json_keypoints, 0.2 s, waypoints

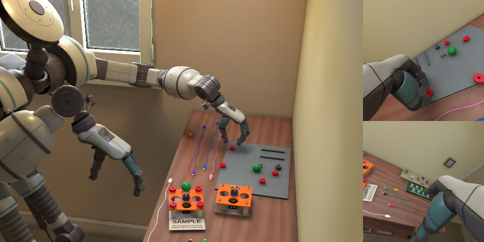R 618 -331 319, 0 0 -100, 100 0 0, 119, tips 21 -14 152, 30 130 154, 6 130 155. L 700 475 60, 0 0 -100, -96 -28 0, 34, tips 21 -31 153, 34 -85 155, 9 -86 155. Base. Camera 1216 -1279 1059, -35 82 -45, 92 40 1
{"right": {"points": [617.8, -331.0, 438.9, 548.4, -330.9, 318.9, 687.4, -331.1, 319.0], "thumb": [21.3, -13.6, 151.9], "index": [30.0, 129.6, 153.6], "middle": [5.7, 130.2, 154.5]}, "left": {"points": [699.6, 474.9, 180.3, 673.8, 467.2, 60.3, 725.6, 482.1, 60.3], "thumb": [21.4, -31.0, 153.2], "index": [34.1, -85.0, 154.6], "middle": [9.0, -85.7, 154.5]}, "base": [0.0, 0.0, 0.000]}

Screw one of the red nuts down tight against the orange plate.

{"right": {"points": [618.0, -330.9, 439.0, 548.5, -330.8, 319.0, 687.5, -331.0, 319.1]}, "left": {"points": [699.6, 475.1, 165.7, 673.6, 467.4, 45.7, 725.8, 482.3, 45.7], "thumb": [21.3, -31.1, 153.2], "index": [34.2, -85.2, 154.6], "middle": [9.8, -85.4, 154.6]}, "base": [0.0, 0.1, 0.000]}
